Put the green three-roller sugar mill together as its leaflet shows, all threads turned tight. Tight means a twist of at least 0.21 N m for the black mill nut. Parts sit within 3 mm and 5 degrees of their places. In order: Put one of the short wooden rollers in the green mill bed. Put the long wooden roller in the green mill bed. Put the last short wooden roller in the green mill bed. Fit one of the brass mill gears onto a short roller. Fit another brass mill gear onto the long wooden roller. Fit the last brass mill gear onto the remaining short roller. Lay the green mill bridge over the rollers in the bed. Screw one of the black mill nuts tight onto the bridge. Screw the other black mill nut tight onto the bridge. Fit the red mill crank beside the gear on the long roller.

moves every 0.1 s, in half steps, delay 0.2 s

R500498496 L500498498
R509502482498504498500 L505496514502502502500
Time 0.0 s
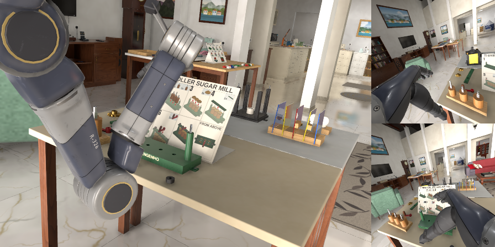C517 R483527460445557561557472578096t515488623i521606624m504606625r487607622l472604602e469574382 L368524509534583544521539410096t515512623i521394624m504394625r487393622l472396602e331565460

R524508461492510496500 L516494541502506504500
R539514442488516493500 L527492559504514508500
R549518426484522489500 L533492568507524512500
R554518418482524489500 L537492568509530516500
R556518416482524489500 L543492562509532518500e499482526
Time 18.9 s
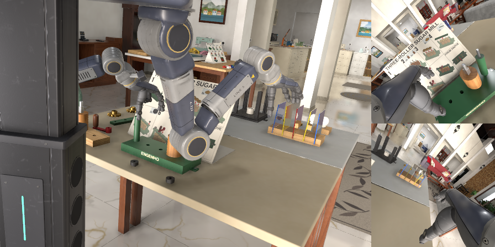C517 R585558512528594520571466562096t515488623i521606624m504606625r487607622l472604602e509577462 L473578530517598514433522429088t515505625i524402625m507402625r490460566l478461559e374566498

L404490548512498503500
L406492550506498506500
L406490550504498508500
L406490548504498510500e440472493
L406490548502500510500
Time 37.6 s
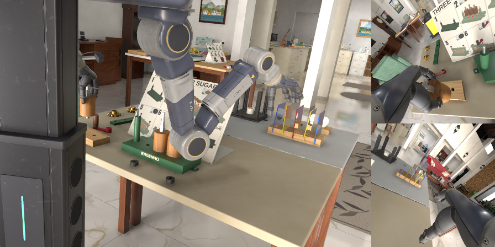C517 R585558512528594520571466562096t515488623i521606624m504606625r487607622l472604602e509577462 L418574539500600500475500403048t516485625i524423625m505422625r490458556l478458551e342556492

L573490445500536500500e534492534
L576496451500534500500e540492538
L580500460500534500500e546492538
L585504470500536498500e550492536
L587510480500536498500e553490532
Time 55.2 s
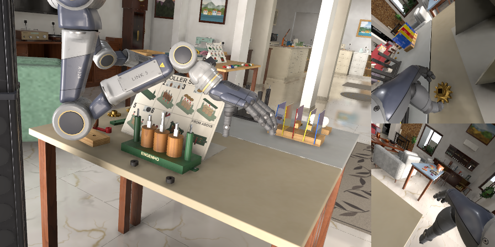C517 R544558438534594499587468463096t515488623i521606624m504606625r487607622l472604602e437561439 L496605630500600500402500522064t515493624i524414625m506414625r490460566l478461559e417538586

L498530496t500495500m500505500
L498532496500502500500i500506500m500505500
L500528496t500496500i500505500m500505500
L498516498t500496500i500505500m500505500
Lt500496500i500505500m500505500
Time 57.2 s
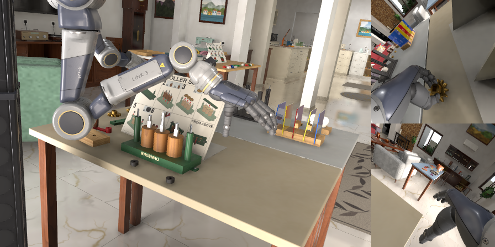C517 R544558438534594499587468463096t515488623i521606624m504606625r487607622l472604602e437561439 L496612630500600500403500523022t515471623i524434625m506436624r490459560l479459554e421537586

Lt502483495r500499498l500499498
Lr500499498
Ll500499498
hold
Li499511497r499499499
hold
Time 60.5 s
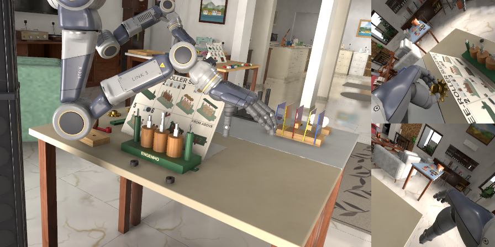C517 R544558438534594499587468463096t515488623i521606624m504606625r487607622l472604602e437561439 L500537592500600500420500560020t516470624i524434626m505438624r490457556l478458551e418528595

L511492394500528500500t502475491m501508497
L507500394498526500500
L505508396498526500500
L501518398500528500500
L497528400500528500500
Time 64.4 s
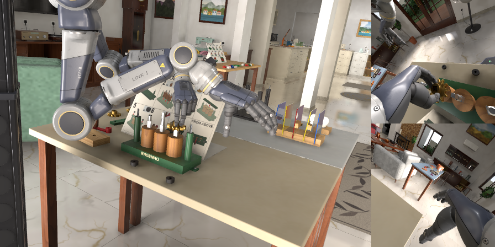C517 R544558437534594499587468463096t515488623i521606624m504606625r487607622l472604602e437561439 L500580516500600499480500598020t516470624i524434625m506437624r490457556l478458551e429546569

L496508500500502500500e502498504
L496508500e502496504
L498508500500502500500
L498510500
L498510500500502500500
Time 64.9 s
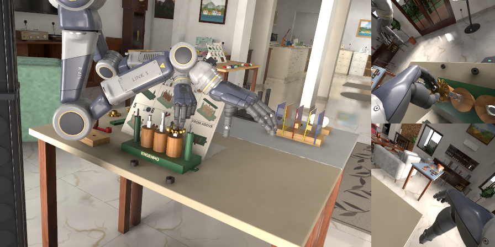C517 R544558437534594499587468463096t515488623i521606624m504606625r487607622l472604602e437561439 L500583516500600499481501598020t515470624i524434625m506437624r490457556l478458551e429546569

L498508500
L498508500
L496508500
L496508500
hold
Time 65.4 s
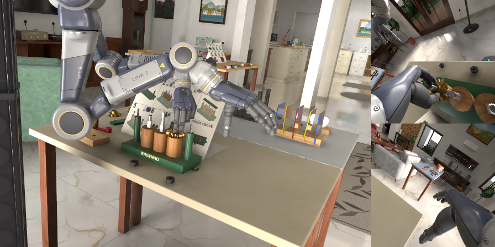C517 R544558437534594499587468463096t515488623i521606624m504606625r487607622l472604602e437561439 L501586516499600499483501598020t516470624i524434625m506437624r490457556l478458551e429546569

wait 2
L498502500t502486496i498509497m500505498
Lt500499500i500501500m500501500
L498500500t500501500i500499500m500499500
Lt500502500i500497500m500497500
Lt500503500i500496500m500496500
Lt500507500i500493500m500492500r500501502l500501501
Lt500511500i500493500m500491501l501502503
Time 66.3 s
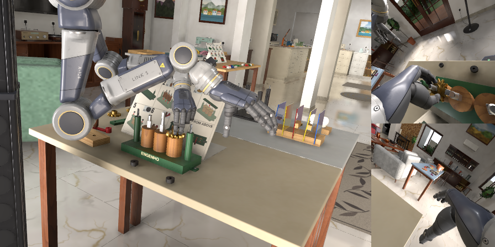C517 R544558437534594499587468463096t515488623i521606624m504606625r487607622l472604602e437561439 L500587516499600499483501598025t515473624i524432625m506435624r490457556l478458551e428546568

Lt500511500i500494500r500502506l501502506
Lt500508500i500498500r500501504l500500504
Lt500502500m500498500l500501503
Lt500498500r500500502l500500502
Lt500497500m500498500
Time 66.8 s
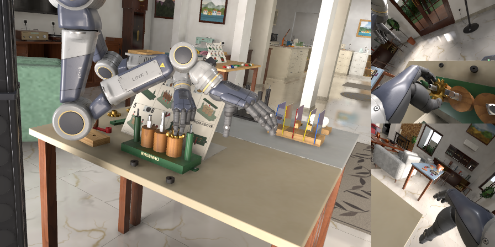C517 R544558437534594499587468463096t515488623i521606624m504606625r487607622l472604602e437561439 L500587516499600499483501598045t515485624i524424625m506426625r490459562l478460556e428546568

L498498500r500500502l501500502
Lr500500502
L498496500r500500502
Ll500500501
Lm500501500r500501501
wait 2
L496472504t500508500i500492500m500492500
L494442508500498498500t500510500i500489500m500489500
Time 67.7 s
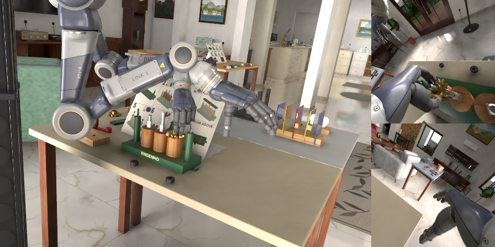C517 R544558437534594499587468463096t515488623i521606624m504606625r487607622l472604602e437561439 L500587516499600499483501598043t515482624i524424625m506425625r490460566l478461559e428546568

L489420514500494496500
L485406521500488496500m500495500
L485400529498480492500i500499500e491490526
L484404535497474488500e483494525
L484406541497470486500e479498521
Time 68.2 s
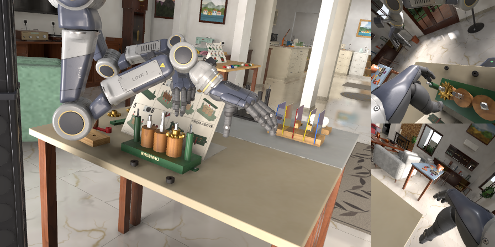C517 R544558437534594499587468463096t515488623i521606624m504606625r487607622l472604602e437561439 L498568520503600499475501597063t515492624i524414625m506414625r490460566l478461559e428545572

L482410549497468486500e477498519
L477416557497468486500
L473422563499468486500
L471432571499468486500
L466442577499468484500
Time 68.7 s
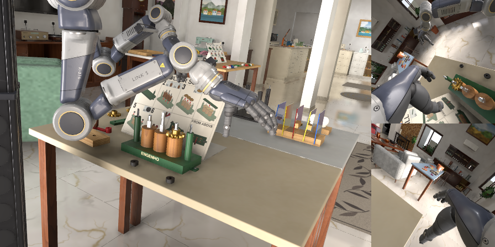C517 R544558437534594499587468463096t515488623i521606624m504606625r487607622l472604602e437561439 L495545532516599499451509587064t515492624i524414625m506414625r490460566l478461559e421544578

L460452582501468484500
L458462586503468486500
L456474586502468490500
L454482588502468492500e450508496
L452492590502468496500
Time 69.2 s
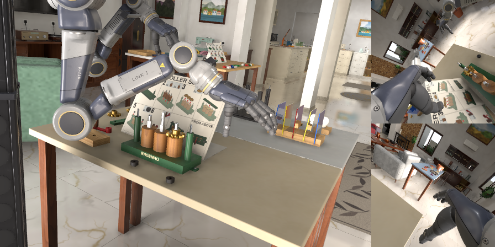C517 R544558438534594499587468463096t515488623i521606624m504606625r487607622l472604602e437561439 L484529557531595507427519565064t515492624i524414625m506414625r490460566l478461559e410546579

L452500590502468500500
L452508588502468500500
L450516586502468500500
L448522584502468502500
L448526582500468502500
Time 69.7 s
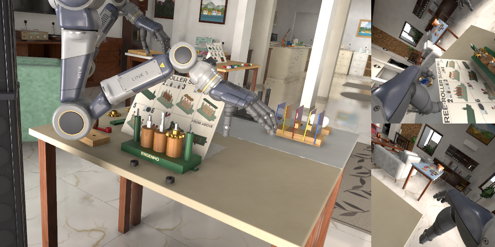C517 R544558438534594499587468463096t515488623i521606624m504606625r487607622l472604602e437561439 L471528583530594518411521540064t515492624i524414625m506414625r490460566l478461559e397550576

L448534580500468500500
L448540578500468500500
L448544576498468502500e484514463
L449548574496468502500e487512467
L449552570494466504500e493510472
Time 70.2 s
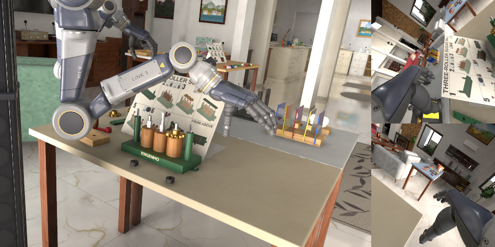C517 R544558438534594499587468463096t515488623i521606624m504606625r487607622l472604602e437561439 L456538606523594525403521510064t515492624i524414625m506414625r490460566l478461559e391555565

L451558566490468506500
L451562564488472505500
L451566560488476505500
L451572554488482507500
L452576550488490509500
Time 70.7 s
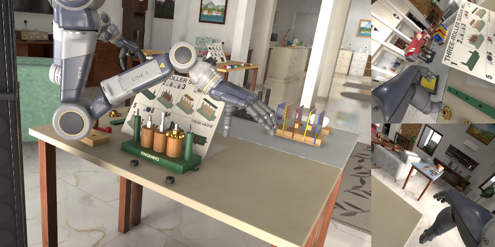C517 R544558438534594499587468463096t515488623i521606624m504606625r487607622l472604602e438561439 L444553623513597522403517482064t515492624i524414625m506414625r490460566l478461559e389557558

L456580544488496507500
L458584536488498505500
L461588528488498505500
L463592520488500505500
L465594510490500506500e490498504
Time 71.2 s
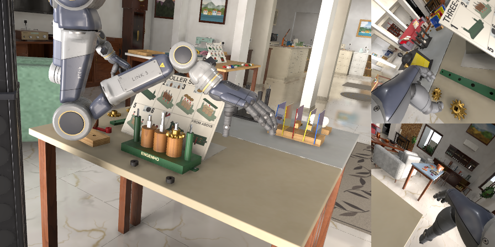C517 R544558438534594499587468463096t515488623i521606624m504606625r487607622l472604602e438561439 L430578637504600508404506471064t515492624i524414625m506414625r490460566l478461559e388557559

L472592503492500504500
L478576495496500502500
L486554491498500500500
L492528492
hold
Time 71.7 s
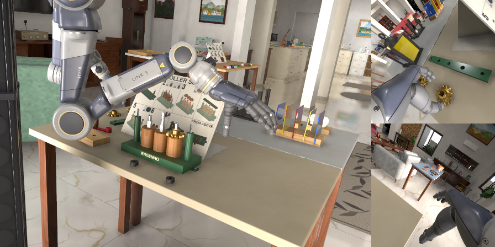C517 R544558438534594499587468463096t515488623i521606624m504606625r487607622l472604602e438561439 L422602639501600500404501471064t515492624i524414625m506414625r490460566l478461559e387556560

hold
L500498500
hold
L500500500t500494500i500504500m500504500
L498514502t500493500m500505500
L498528506502500502500i500505500m500505500
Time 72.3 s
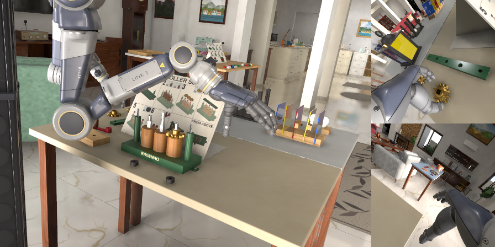C517 R544558438534594499587468463096t515488623i521606624m504606625r487607622l472604602e438561439 L421605638501600499404501471064t515492624i524414625m506414625r490460566l478461559e387557559

L500532504t500495500i500505500m500505500
L500528500t500496500i500505500m500505500
L498516498t500496500i500505500m500505500
L498504498t500497500i500505500m500505500
Lt499497500i500505500m500505500
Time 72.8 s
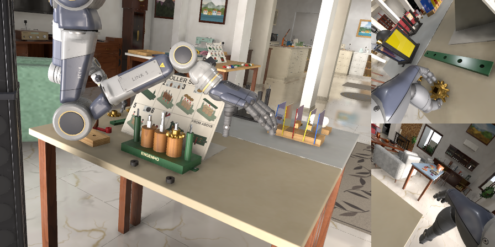C517 R544558438534594499587468463096t515488623i521606624m504606625r487607622l472604602e438561439 L421611640500600500404500471048t515484624i524421626m506421625r490460566l478461559e387556560

Lt499497500i500505500m500505500
Lt500497500i500506500m500505500
Lt500497500i500505500m500505500
Lt500497500i500506500m500505500
Lt500497500i500506500m500505500
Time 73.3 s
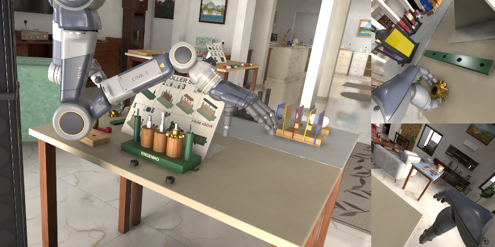C517 R544558438534594499587468463096t515488623i521606624m504606625r487607622l472604602e438561439 L421612640500600500404500471036t515480624i524429626m506429625r490460566l478461559e387556560

Lt500496500i500506500m500505500
Li500506500m500505500
Lt500496500i500500499m500505500
Li499504499m500502499
Lt501485496i499508497m500506497r500499498l501500498
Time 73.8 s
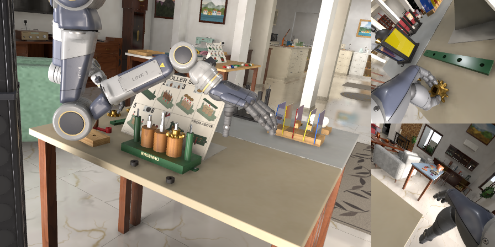C517 R544558438534594499587468463096t515488623i521606624m504606625r487607622l472604602e438561439 L421612640500600500404500471025t515476624i524436626m506436625r490460566l478461559e387556560

Lt502476492i498513496m499510495r500500497
Lt502480494i499510497m499508496l501500497
Lt502480494i498511497m499510496r500500497
Lr500500497l501500498
Lt502479494i498512496l501500498
Lr500500497l500500498
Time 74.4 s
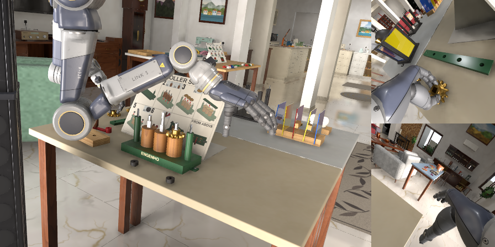C517 R544558438534594499587468463096t515488623i521606624m504606625r487607622l472604602e438561439 L421612640500600500404500471021t515474624i524438625m506437625r490460563l479461557e387556560

Lt502478493m500510496l500500498
L500498498t502477493r500499497l500500498
Li498512496m500511496l500499498
Lt502476492m500511495r500499498
Li497513496l500499499
Lt503475492m499512495r500499499l500499499
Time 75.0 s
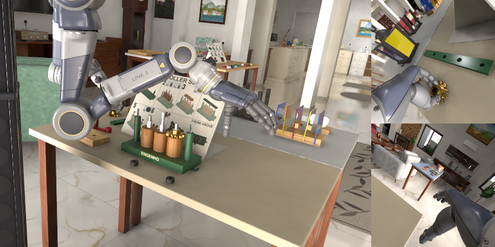C517 R544558438534594499587468463096t515488623i521606624m504606625r487607622l472604602e438561439 L421612640500600500404500471021t515474624i524438625m506438625r490460558l479460553e387556560

hold
L502484494t503474491r500499499l500499499
L507460488t503473491i498514495r499499499
L513432481t503472490m500513494
L519410473r500499499
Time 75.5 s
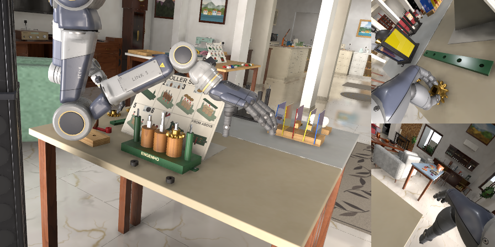C517 R544558438534594499587468463096t515488623i521606624m504606625r487607622l472604602e438561439 L422611639500600500404500471021t515474624i524438626m506438625r490458557l478459551e387557559

L522404465
L524404459
L526408455
L528412451
L529416445e498500494
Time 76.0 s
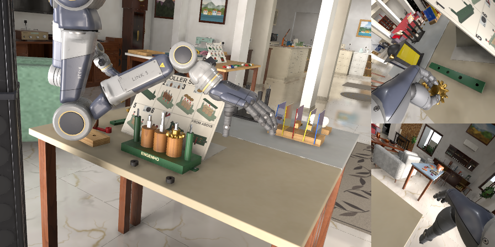C517 R544558438534594499587468463096t515488623i521606624m504606625r487607622l472604602e438561439 L427588631500600501404500471021t515473624i524438626m506438625r490457555l478458551e389558555

L531420439
L533426433
L537434428
L540442424
L544450420
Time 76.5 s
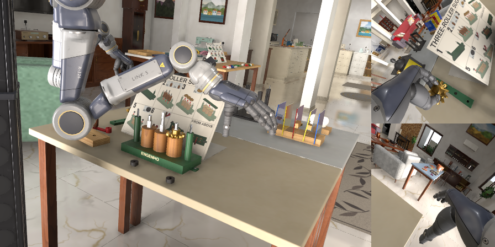C517 R544558438534594499587468463096t515488623i521606624m504606625r487607622l472604602e437561439 L436566616500600501404500471021t515473624i524438626m506438625r490457555l478458551e390559552

L548460418
L550468416500498498500
L554476416
L556480416
L558486417e504500504
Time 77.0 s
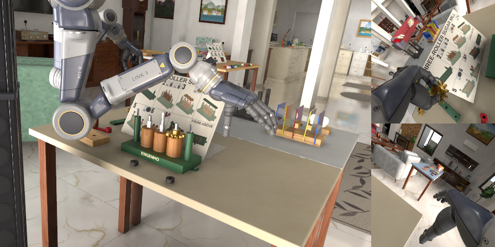C517 R544558438534594499587468463096t515488623i521606624m504606625r487607622l472604602e437561439 L449554594500600501405500470021t515473624i524438626m506438625r490457555l478458551e393560548

L560492417
L558496417
L558500415
L556504414500498500500
L554508414
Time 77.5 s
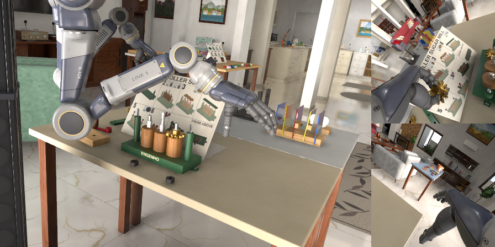C517 R544558438534594499587468463096t515488623i521606624m504606625r487607622l472604602e437561439 L466551571500600501405500470020t515473624i524438626m506438625r490457555l478458551e396560549

L550514414
L546520412e533494522
L540524410e535492518
L536528412498498498500e536494508
L528530415t504473490i497515494e534496502
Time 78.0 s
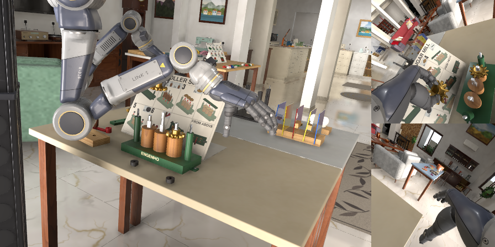C517 R544558438534594499587468463096t515488623i521606624m504606625r487607622l472604602e437561439 L481555546500600501405500469020t515473624i524438626m506438625r490457555l478458551e404558555

L519530425e530496497
L512530447e514500495
L505532474
L498524492
hold
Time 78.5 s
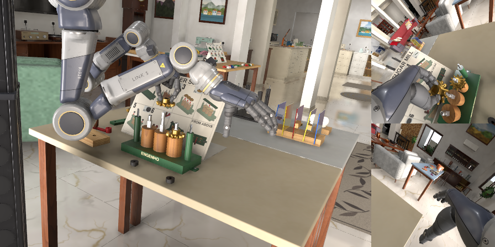C517 R544558437534594499587468463096t515488623i521606624m504606625r487607622l472604602e437561439 L489564525500600501405500469020t515473624i524439626m506438625r490457555l478458551e412557555

hold
L498498500
hold
L496500500
L492502500500500502500
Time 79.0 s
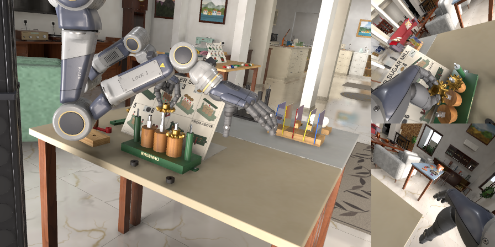C517 R544558437534594499587468463096t515488623i521606624m504606625r487607622l472604602e437561439 L489567524500600500405500469020t515473624i524439626m506438625r490457555l478458551e409558554

L488502497
L490504498
L496508500
L498510502502500500500
L498508500
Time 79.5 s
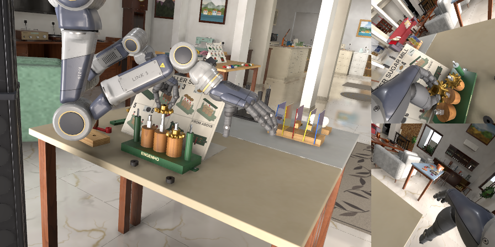C517 R544558437534594499587468463096t515488623i521606624m504606625r487607622l472604602e437561439 L488569524499600500405500469020t515473624i524439626m506438625r490457555l478458551e408559552

L498508500
L498510500
L496508500
L496508500
L498508500
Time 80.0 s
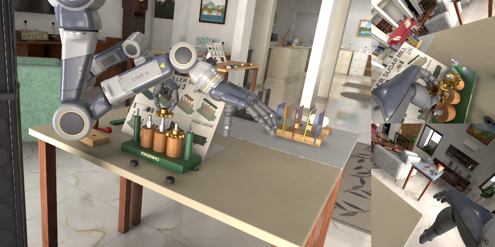C517 R544558437534594499587468463096t515488623i521606624m504606625r487607622l472604602e437561439 L488572524499600501405500469020t515473624i524439626m506438625r490457555l478458551e405559550

L498508500
L498510500
L498510500
L498508500
L496508500
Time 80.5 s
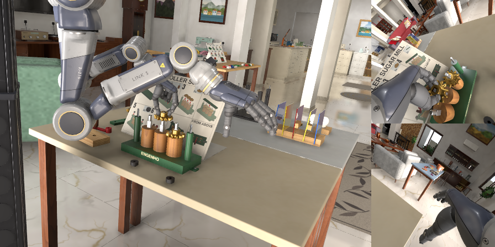C517 R544558437534594499587468463096t515488623i521606624m504606625r487607622l472604602e437561439 L488575524499600501405500469020t515473624i524439626m506438625r490457555l478458551e402560548

L496508500
L498508500
L498508500
L498510502
L498510500
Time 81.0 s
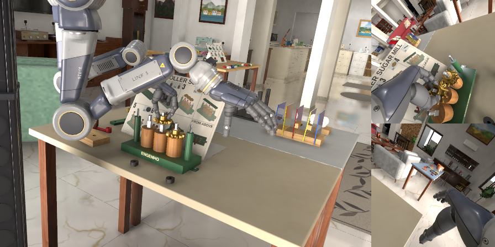C517 R544558437534594499587468463096t515488623i521606624m504606625r487607622l472604602e437561439 L488578524499600501405500469020t515473624i524439626m506438625r490457555l478458551e399560545

L498508500
L498506502
L498508500
L496508500500498500500
L498508500500496500500
